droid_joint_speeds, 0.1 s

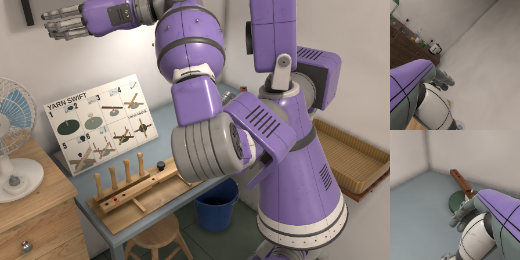R joints 11 12 -3 126 -30 -99 97, 405 -322 145, 50 -2 -87, -4 -100 0, 44, tips 15 17 124, 24 77 126, 7 76 125, -10 40 66. L joints 42 124 32 119 80 -88 148, 334 359 785, 98 -7 -20, -6 -100 6, 96, tips 15 12 123, 21 -106 124, 4 -106 125, -13 -107 122. Torso joints 511. Base. Camera -284 824 1014, 47 -67 -57, -82 -58 0

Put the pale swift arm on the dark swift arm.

[-0.08, 0.05, -0.34, 0.12, 0.14, 0.22, -0.22, 0.54, 0.000, 0.000, 0.000, 0.000, 0.000, 0.000, 0.000, 0.000, 0.000, 0.000, 0.000, 0.000, -0.01, 0.01, 0.01, 0.00, 0.00, 0.00, 0.01, 0.00, 0.000, 0.000, 0.000, 0.000, 0.000, 0.000, 0.000, 0.000, 0.000, 0.000, 0.000, 0.000, 0.001, 0.000, 0.000, 0.00]
